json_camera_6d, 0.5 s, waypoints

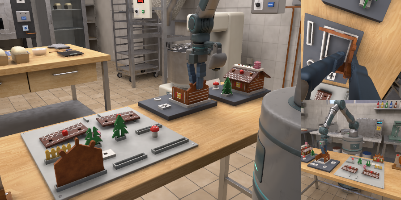R 200 -59 1115, 3 95 32, 56 25 -79, 17. Base. Camera 1236, -3 -95 -33
{"arm": {"position": [0.200, -0.059, 1.115], "rotation": [0.825, -0.203, 0.527, 0.564, 0.253, -0.786], "gripper": 0.017}, "base": [0.000, 0.000, 0.000]}

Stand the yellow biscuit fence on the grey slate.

{"arm": {"position": [0.199, -0.074, 1.108], "rotation": [0.820, -0.209, 0.533, 0.572, 0.245, -0.783], "gripper": 0.017}, "base": [0.000, 0.000, 0.000]}
